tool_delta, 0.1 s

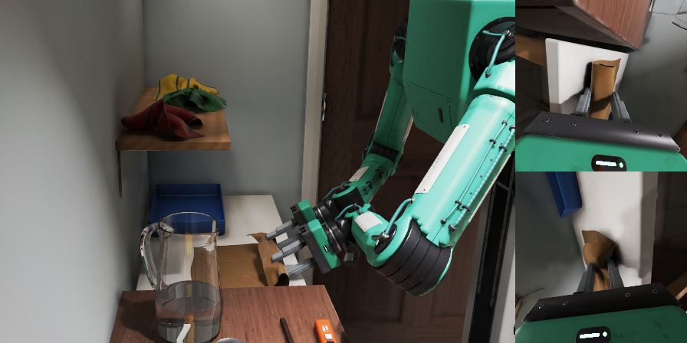R 56 582 1294, -88 47 -8, 47 88 6, 25. L 69 581 1161, -88 47 -9, -47 -88 -5, 37. Base. Camera 618, 1 30 96, 100 -2 0

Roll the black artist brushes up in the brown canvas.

R499497495498500500497 L500503494501500500496 B500500500
